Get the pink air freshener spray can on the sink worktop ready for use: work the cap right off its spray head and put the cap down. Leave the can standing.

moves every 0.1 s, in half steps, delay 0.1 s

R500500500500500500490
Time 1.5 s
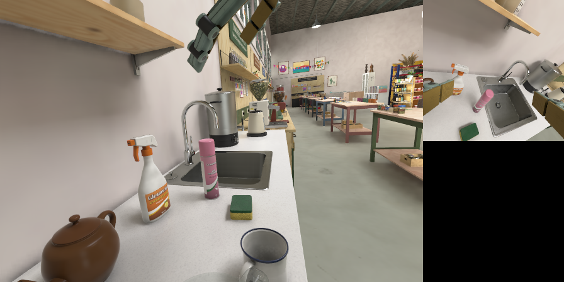C512 R510474368456550575567463564176e589354227

R500510513497500496500
R499524533492502489472
R496540556486502484500
R495548569481500479500
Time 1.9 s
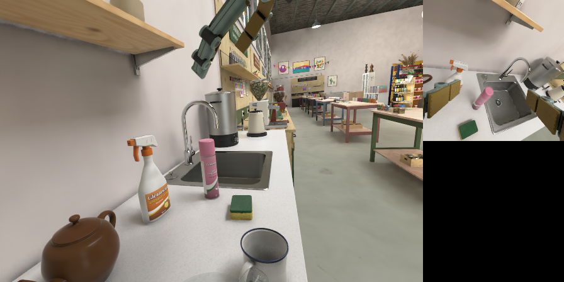C512 R510478373459555573566462565148e588355230

R496548565480500481483
R497538550484500487500
R499526533490498493500
R503522530491498496500
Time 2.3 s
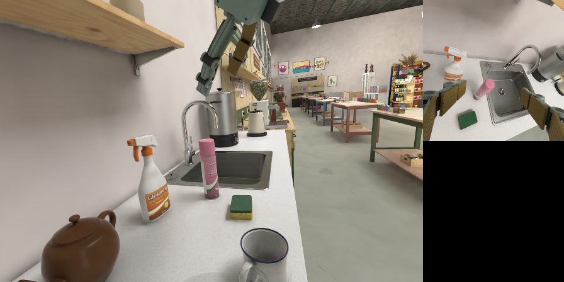C512 R508486385466568565561464570131e581359244

R499526533491496496483
R496536545487494496500
R492552561478492496478
R485564575472488497500
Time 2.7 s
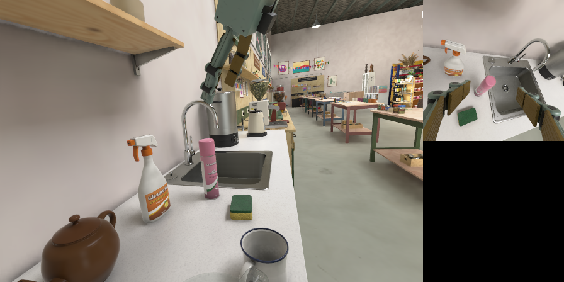C512 R508493393467576557557468576111e578362255

R483566574473484500500
R480566566477480506500
R476568562479478512500
R475562550482480513500
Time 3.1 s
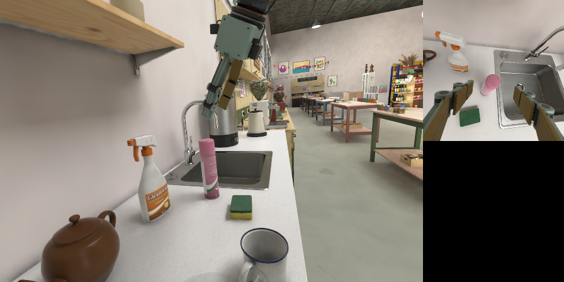C512 R504508408461585535547485587100e573375280

R477550533486484515500
R481536520491486513500
R485526513495490511500
R491514504
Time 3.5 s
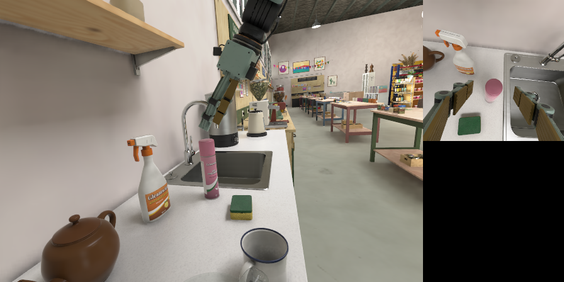C512 R500518415451585520536499593100e572387298

R497506501501498503500
hold
hold
R500504500500500500495
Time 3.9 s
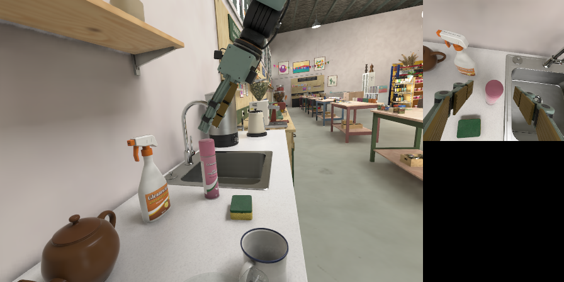C512 R499519416449584519535500594100e572389301

R496524503
R493548505500498500478
R489574508500496500500
R489588508500496500488
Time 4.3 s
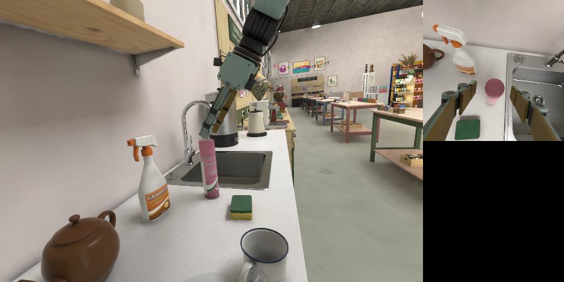C512 R498526416449584518534500594079e571392304

R489586508
R491570504
R495548502
R496532503
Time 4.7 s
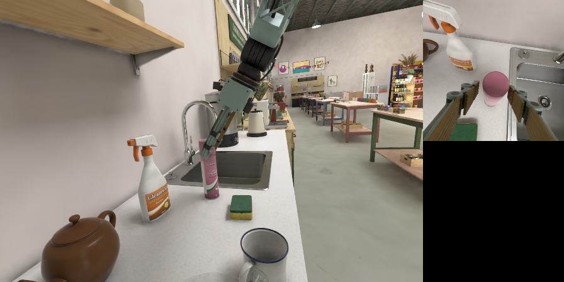C512 R496542417449584517532500595073e568400312

R499516502
hold
hold
R500500500500500500480
hold
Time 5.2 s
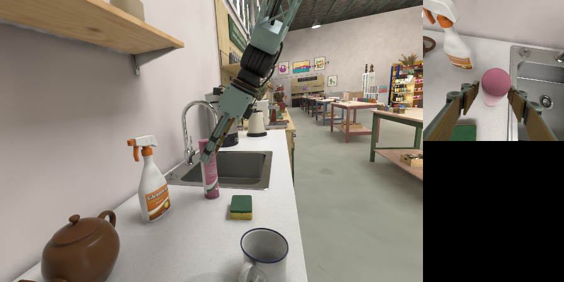C512 R496545418449584518533500595073e567402314

R500500500
hold
R500498500500500500493
hold
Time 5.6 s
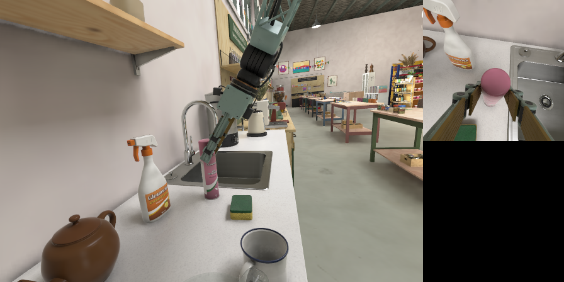C512 R495546418449584518533500595057e567402314

hold
hold
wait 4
R504498511
R508498524
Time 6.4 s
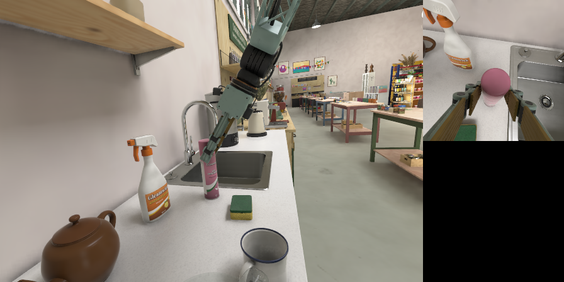C512 R495546418449584518532500595057e567402314

R514500538
R517500547
R513500540
R509500531504502502500
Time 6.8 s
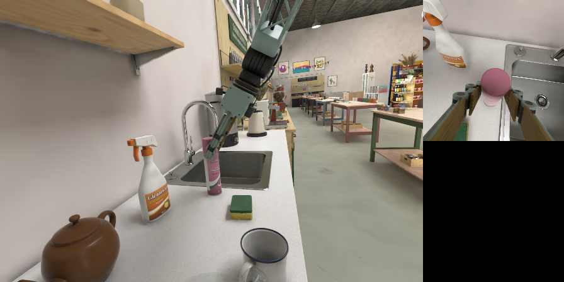C512 R498546426449584516532501595057e569406318

R505500516508502497500
R502498505513502496500
R501498503521502493500
R502496505527502491504
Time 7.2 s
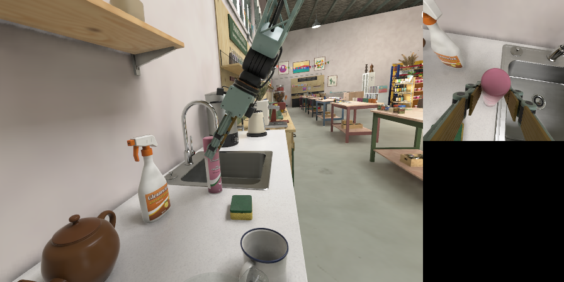C512 R499546428449584519532498595057e569408320

R501498507531502491500
R503498508532500489500
hold
R502504505514502494490
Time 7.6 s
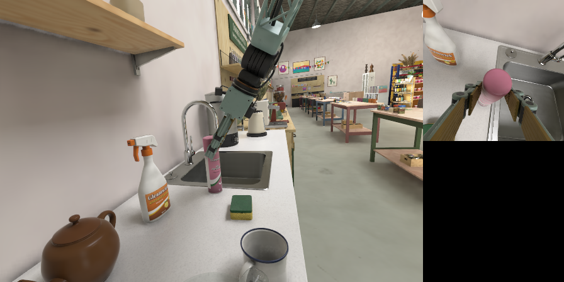C512 R499544428453583531532484593059e568403315

hold
hold
hold
R501506507
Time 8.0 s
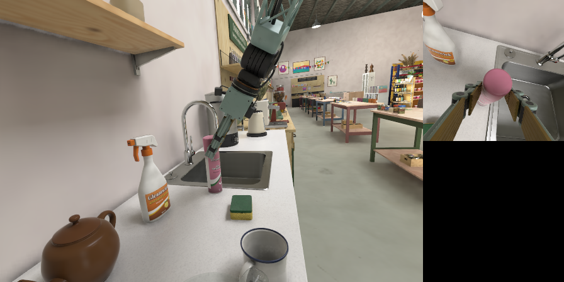C512 R499544428453582531532483593058e567402313

hold
hold
R501502503505500498511
R500500500500500500524
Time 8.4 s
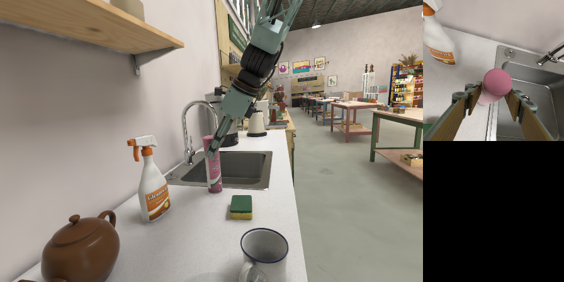C512 R499544428453583531532483593058e567402313

hold
R499500497
hold
hold
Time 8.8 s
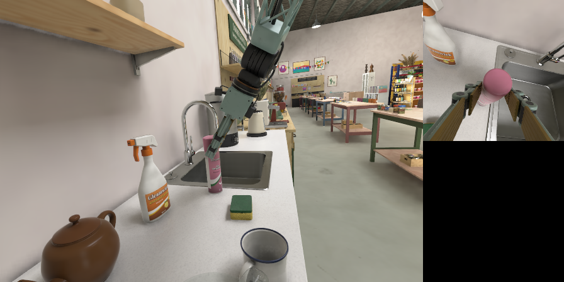C512 R499544428453582531532483593058e568402313

R500498500
hold
hold
R499498502
R492486503491500504500
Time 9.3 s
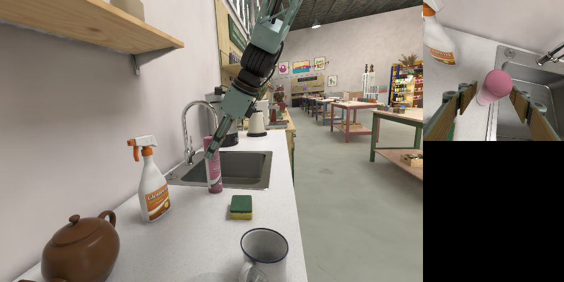C512 R499544428453583531532483593083e567401313

R485472504481500506490
R485466508477500506500
R486468506479500507500
R492482503487500504500
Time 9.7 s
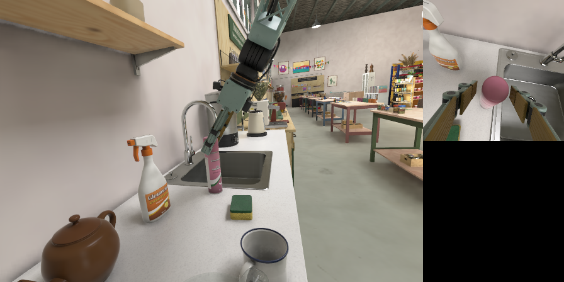C512 R497539429451584523533494594081e568403315

R497494501
hold
R500500500501500503480
hold
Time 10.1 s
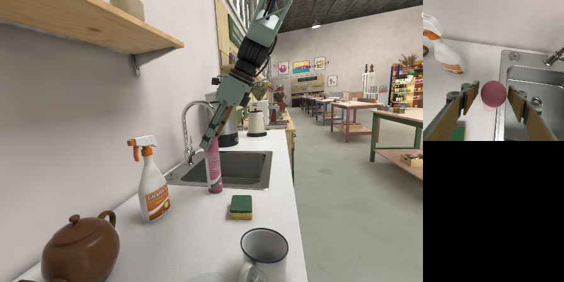C512 R496537429449584518533500594073e568405317

hold
hold
R500498500
R500482500500500500495
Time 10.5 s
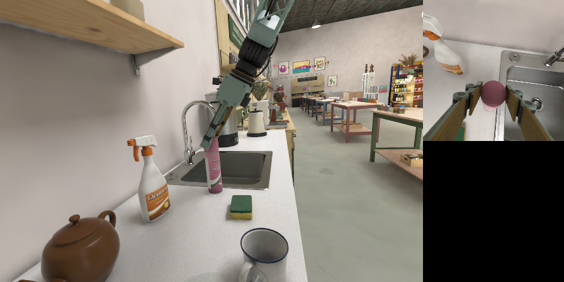C512 R496537429449584518533500594056e568405317

R498462499
R500442500
R499440502
R500462500
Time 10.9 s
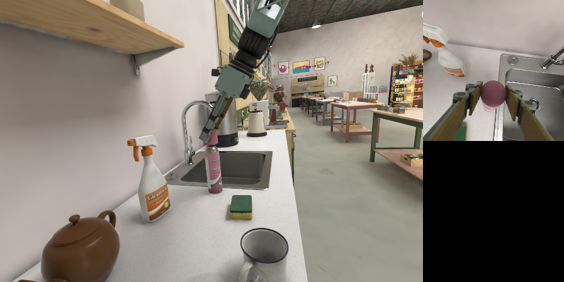C512 R496528429449584518534500594056e569402314

R498488499
hold
hold
hold
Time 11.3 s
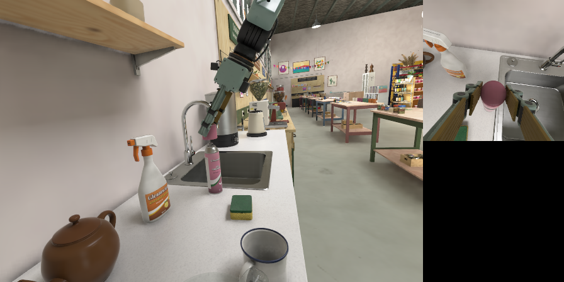C512 R496525429449584518533500594056e570401313

hold
R500502500
hold
hold
hold
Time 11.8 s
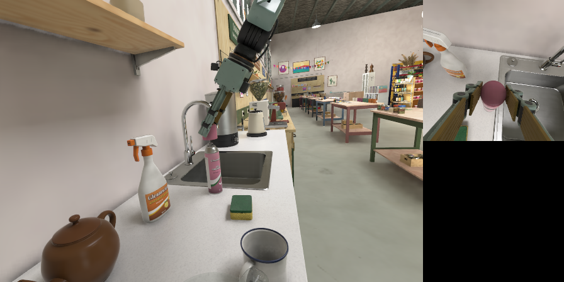C512 R496525429449584518533500594056e570401313

R492500476
R481500448
R471502419501500498500
R470510404
R470530404
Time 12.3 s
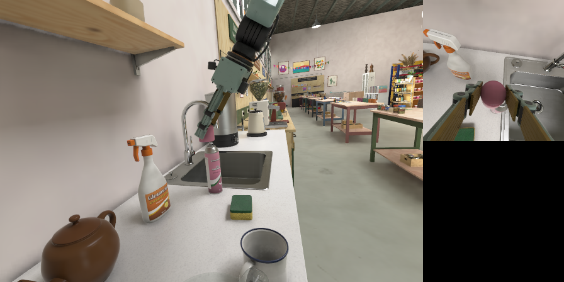C512 R492525420448583519533499594056e568395307

R470548411
R475572429
R480588445
R487600462
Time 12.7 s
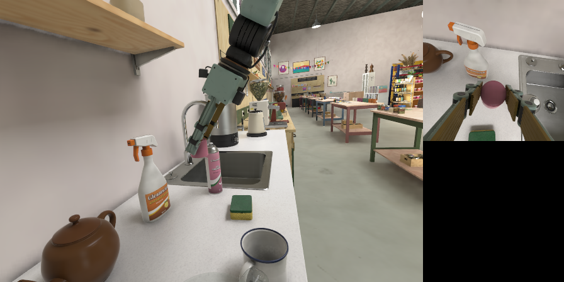C512 R486535401449584520534499594056e564390299

R491606473
R495606484
R497604487
R499596493
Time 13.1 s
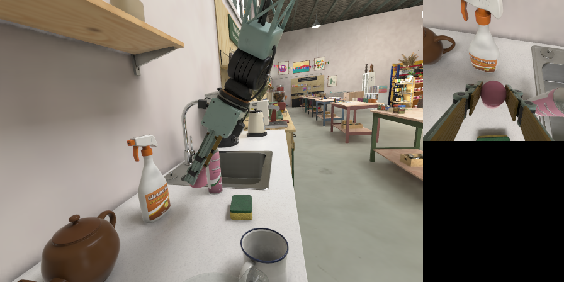C512 R484557395449584518533500594056e558398307

R502584496
R501564498
R501548498
R500530500
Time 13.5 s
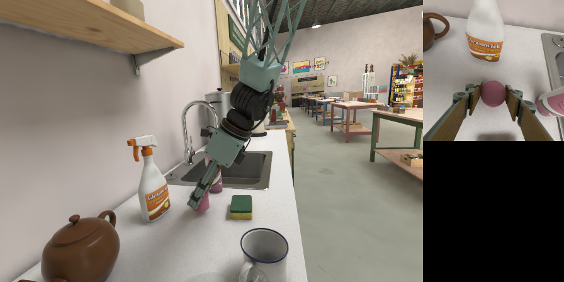C512 R484575394449584518533500594056e554408315

R500520500
hold
hold
R500510500
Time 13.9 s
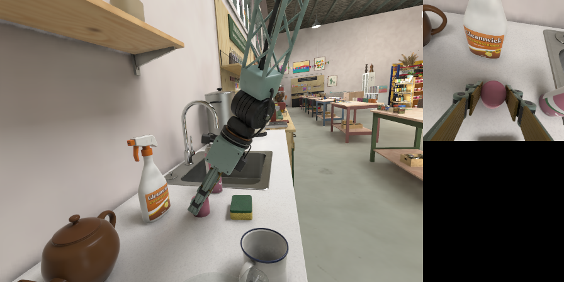C512 R484579394449584518533500594056e554411317

hold
R500510500500500500523
hold
hold
hold
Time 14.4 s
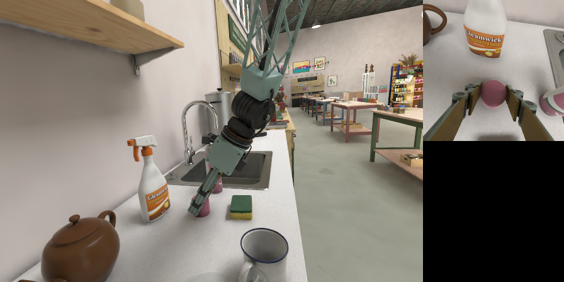C512 R484579394449584518533500594064e554411317

hold
hold
R500496500
R505480498
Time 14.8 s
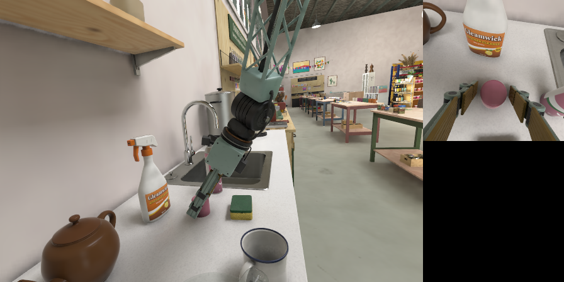C512 R484580394449584518533500594079e553411317

R513460496
R522436491
R530424488
R535418488
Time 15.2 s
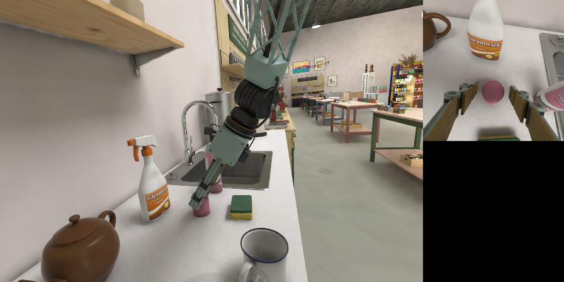C512 R487570393448584519533500594079e556406313

R536422487
R533438487
R530452490
R516476495
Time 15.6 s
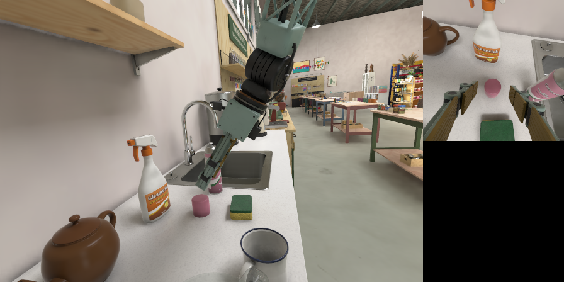C512 R494555390449584519533499594079e564394304

R504492497
hold
hold
hold
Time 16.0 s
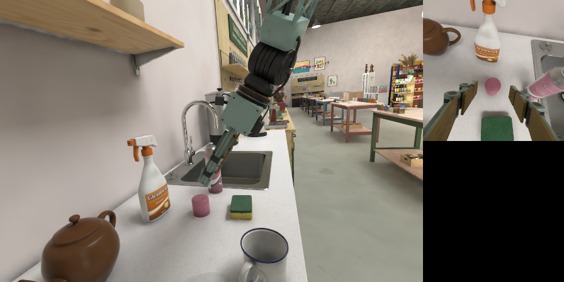C512 R496553390449584518533500594079e566392302

hold
hold
hold
hold
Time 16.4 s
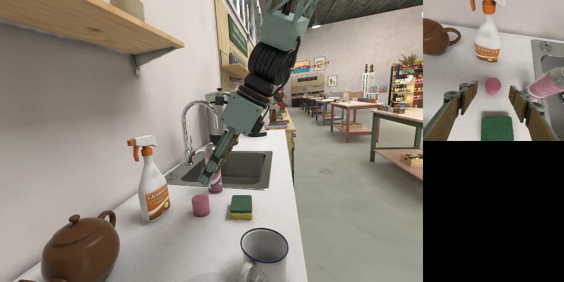C512 R496553390449584518533500594079e566392302

hold
hold
hold
hold
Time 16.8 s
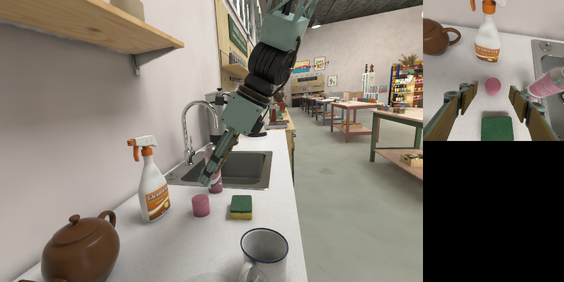C512 R496553390449584518533500594079e566392302

done
